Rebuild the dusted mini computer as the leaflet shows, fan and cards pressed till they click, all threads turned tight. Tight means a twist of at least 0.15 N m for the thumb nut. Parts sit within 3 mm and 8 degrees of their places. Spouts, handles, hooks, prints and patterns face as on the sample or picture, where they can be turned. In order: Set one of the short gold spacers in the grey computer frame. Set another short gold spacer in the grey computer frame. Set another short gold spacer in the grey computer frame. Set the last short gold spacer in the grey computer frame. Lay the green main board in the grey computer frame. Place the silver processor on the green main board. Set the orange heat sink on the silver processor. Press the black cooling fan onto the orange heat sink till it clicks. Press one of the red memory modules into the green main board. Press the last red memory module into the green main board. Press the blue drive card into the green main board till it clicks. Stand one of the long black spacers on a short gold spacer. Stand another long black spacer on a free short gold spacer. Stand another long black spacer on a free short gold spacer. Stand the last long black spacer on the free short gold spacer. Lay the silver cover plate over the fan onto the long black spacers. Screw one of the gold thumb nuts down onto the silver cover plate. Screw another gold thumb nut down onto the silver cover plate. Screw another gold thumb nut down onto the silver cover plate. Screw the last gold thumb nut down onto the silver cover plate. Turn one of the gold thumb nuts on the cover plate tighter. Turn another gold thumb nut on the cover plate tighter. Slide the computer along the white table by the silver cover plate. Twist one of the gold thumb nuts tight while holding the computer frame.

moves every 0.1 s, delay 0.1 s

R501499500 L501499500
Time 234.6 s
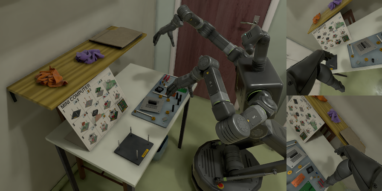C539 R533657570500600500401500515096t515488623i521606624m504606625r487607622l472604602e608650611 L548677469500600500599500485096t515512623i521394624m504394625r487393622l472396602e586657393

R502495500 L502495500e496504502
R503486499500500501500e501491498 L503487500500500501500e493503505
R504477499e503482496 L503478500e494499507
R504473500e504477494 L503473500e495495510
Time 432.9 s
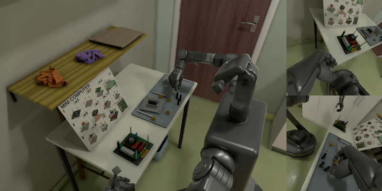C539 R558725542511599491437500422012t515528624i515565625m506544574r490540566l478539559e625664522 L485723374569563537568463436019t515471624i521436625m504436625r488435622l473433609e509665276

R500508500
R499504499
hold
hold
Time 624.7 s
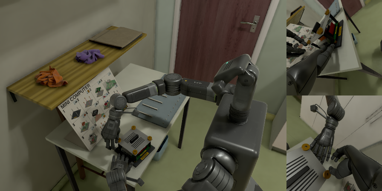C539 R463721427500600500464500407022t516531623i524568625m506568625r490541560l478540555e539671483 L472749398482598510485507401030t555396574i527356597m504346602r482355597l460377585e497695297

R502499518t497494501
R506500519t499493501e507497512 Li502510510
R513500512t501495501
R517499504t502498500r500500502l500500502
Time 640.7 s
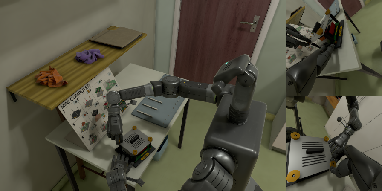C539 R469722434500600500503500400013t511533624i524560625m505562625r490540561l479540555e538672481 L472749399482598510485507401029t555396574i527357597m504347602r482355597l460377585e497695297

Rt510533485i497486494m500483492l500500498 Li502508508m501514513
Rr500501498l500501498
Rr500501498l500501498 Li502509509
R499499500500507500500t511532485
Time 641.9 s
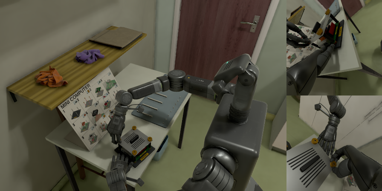C539 R469722434500600499461500408010t505535623i525557624m508563626r490543556l478542551e545671492 L472749398482598510485507401030t555396574i526356597m504346602r482355597l460377585e497695297

R499488501t499500500i500501500m499500500r500499500 Li504509509
R499484500t500499500i500501500m499501500 Li504510509
R500486501t500498500i500501500m499502500
R500494501t504491501i500508501m500507500r500499502l500499501 Li504508508m503513512
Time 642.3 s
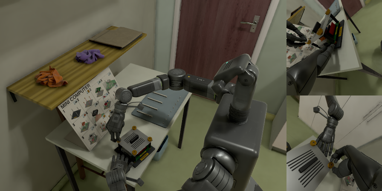C539 R469718434500600500460500408012t505534623i525558624m506564626r490542556l478542551e545669492 L472749398482598510485507401029t555396574i526357597m504347602r482355597l460377585e497695297

Rt506491501i499510501r500499506l501498505 Li504507507
R500500501t507493501m500503500l500498504
Rt505497501l501498506
Rt504499500i499502500r500500502 Li504508508
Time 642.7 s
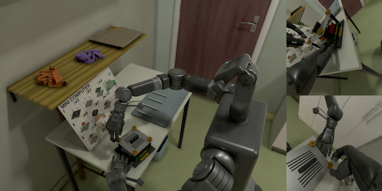C539 R469717434500600500460500408029t513525624i525568625m506570626r490541562l478540556e545669492 L472749398482598510485507401030t555396574i527356597m504347602r482355597l460377585e497695297

Rr500500502l501500504
R501495502500501500500t501500500l500500502
R502487503r500500502e502489504
R507482508500505500500r499500502
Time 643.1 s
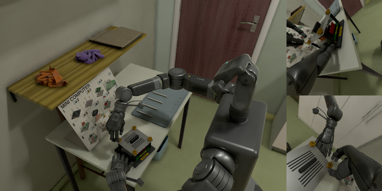C539 R469715435500600500459500409030t515524624i524569625m506570626r491541564l479539559e545667493 L472749398482598510485507401030t555396574i527357597m504347602r482355597l460377585e497695297

R514484515500511500500
R519490522500515500500r500500501
R522496525500517500500
R523501525500518500500
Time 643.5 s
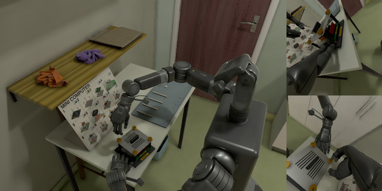C539 R477710443500600500442500419030t515524624i524569625m506570626r490541565l479539560e555662503 L472749398482598510485507401030t555396574i527357597m505347602r482355597l460377585e497695297

R523503526500518500500
R521507524500517500500e530493521
R520515523500516499500e525496516
R514519516500511499500
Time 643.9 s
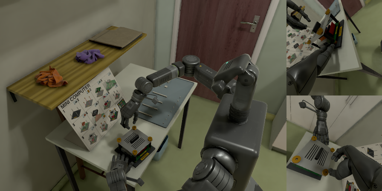C539 R485713452499600500425500434030t515524624i524569625m506570626r490541566l479539560e565660511 L472749398482598510485507401030t555396574i527357597m505347602r482355597l460377585e497695297

R507521509500506500500
R502519503
R500513501
R499506501
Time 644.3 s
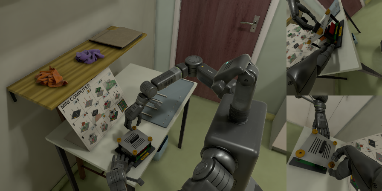C539 R488721455500600500419500441030t515524624i524569625m506570626r490541566l479539560e570663514 L472749399482598510485507401030t555396574i527357597m505347602r482355597l460377585e497695297

R500502500
hold
Li503508507
Lm502513513
hold
Li502509509
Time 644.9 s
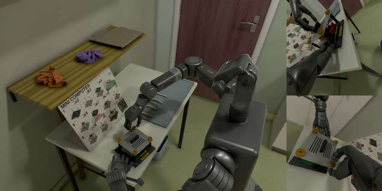C539 R488722455500600500420500441030t515524624i524569625m506570626r490541566l479539560e570664514 L472749398482598510485507401030t555396574i527357596m505346602r482355597l460377585e497695297

R499500500 Li502509509
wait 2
Rm500499499
Rt500505500i500496500m500494499 Li502509510
Rm500495500 Lm501513513
Ri500496500m500496500 Li502508509
Rt500499500i500496500m500496500
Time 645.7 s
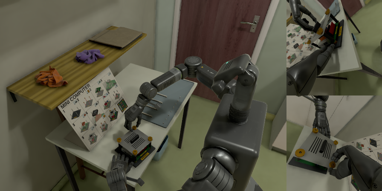C539 R488722455500600500420500441024t515527624i524566625m506566625r490541566l479539560e570664514 L472749398482598510485507401030t555396574i527356597m505346602r482355597l460377585e497695297

Ri500496500m500495500 Li502508508m502512512
Ri500496500
Ri500496500m500495500 Lm502512512
Ri500496500m500501500
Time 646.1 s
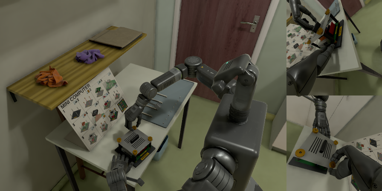C539 R488722455500600500420500441020t514526624i524561625m506561626r490541566l479539560e570664514 L472749398482598510485507401030t555396574i527356596m504346602r482355597l460377585e497695297

Ri500495500 Lm502512512
Rt501503500i499500500m500498499 Li502509509
Rt501514497i499495498m500492497r500500499l500500499 Lm502512511
Rt502519494i498492496m500490496r500500497l501500497
Rt501516495i499492497m500492497 Lm502513512
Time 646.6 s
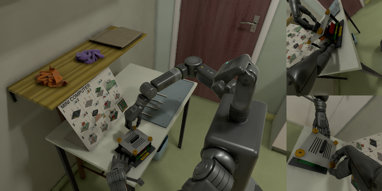C539 R488722455500600500420500441017t515527625i524559625m506560625r490541565l479539559e570664514 L472749399482598510485507401030t555396574i527356596m504346601r482355597l460377585e497695297

R500500501500501500500t501518494i498491497m500491496r500500497l501501497 Lm502514512
Rt501521493i498490496m499489495r500500497l501500497
R500499500500501500500l500500498 Lm502514513
Rt501520494r500500497l500500498 Li502509509m502512512
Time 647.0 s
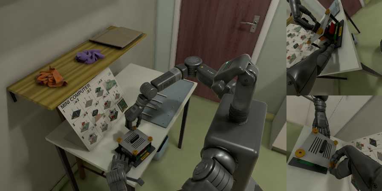C539 R488722455500600500419500441015t516529624i523559625m506560625r490541561l479540556e570664514 L472749399482598509485507401030t555396574i527356596m504347601r482355597l460377585e497695297

R500500501500501500500l500500498
R499500501500506500500r500501497l500501498 Li502510509m502513513
R500499501500515500500
R500499501500522500500 Lm502515514
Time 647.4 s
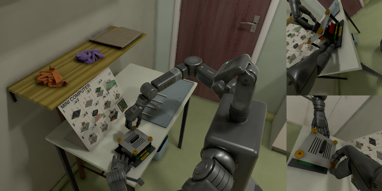C539 R488722455500600500415500447015t514529624i523558625m506560625r491541558l479540553e570663514 L472749399483598509485507401030t555396574i527356596m504346601r482355597l460377585e497695297

R499500501500526500500i499491497m500488495r499501499l500501499 Li502511510m502514514
R499499501500522500500t504521493m500487494 Li502509510
Rt506525492i498491497m499485493r499501499l500501499e498497499
R500499501499503500500t508527490i497490496m498483492r500501499 Li502510510m502515514
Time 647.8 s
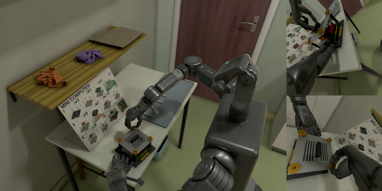C539 R488722455500600500403500475014t511529624i524556624m507561625r490542557l478541552e569663514 L472749399482598509485507401030t555396574i527357596m504346601r482355597l460377585e497695297

Rt509529489m499482491
hold
R500500501500513499500i498488495e496511497
R501500501500534499500
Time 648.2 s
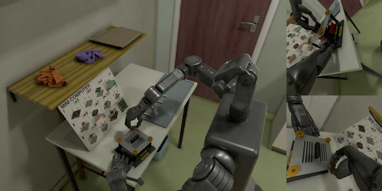C539 R488722455500600500402500479014t512529624i524557625m510560625r490543556l478542551e569664513 L472749399482598510485507401029t555396574i527357597m504347602r482355597l460377585e497695297

R501499501500536500500
R500499501501520500500t511528489i497490496m494480490
hold
R500499501500501500500t514528489m498482491
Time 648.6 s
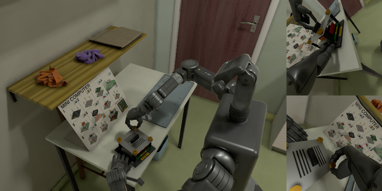C539 R488722455500600500401500516011t509531623i525556624m503558625r490543556l478542551e565667511 L472749399482598510485507401029t555396574i527357597m504347602r482355597l460377585e497695297

Ri496489495m505489494
Li502509509m502514513
R499499500500511500500i496487495m502487494
R499500499500529499500
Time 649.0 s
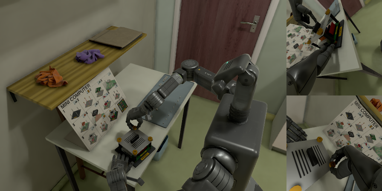C539 R488722455500600500401500517012t512531623i525558625m505558624r490543556l478542551e565667511 L472749399482598510485507401029t555396574i527357597m504347602r482355597l460377585e497695297

R500500499500532500500i496485494m500485493
R500500499500518500500
hold
Rt513528489m499484492
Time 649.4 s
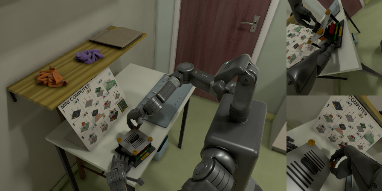C539 R488722455499600500413499549013t511531623i525558625m506559625r490543556l478542551e559669506 L472749399482598510485507401030t555396574i527357597m504347602r482355597l460377585e497695297

hold
R499500499500511500500t513529488i496484493m499484491
R499500498500529499500 Li503508509
R499500497500532499500e476504478
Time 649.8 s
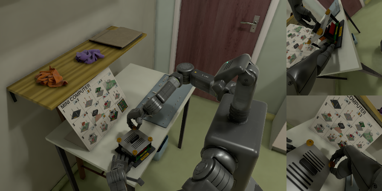C539 R488722456499600500416499554013t513530624i524559625m507558625r490543556l478542551e557669505 L472749399482598510485507401029t555396574i526357597m504347602r482355597l460377585e497695297

R499500497500518500500t514530488m496483491
R499499497t516530487m496482490 Li502510510
Rt517530488 Li502511511m503513512
Rt517529487i495483493m500487493
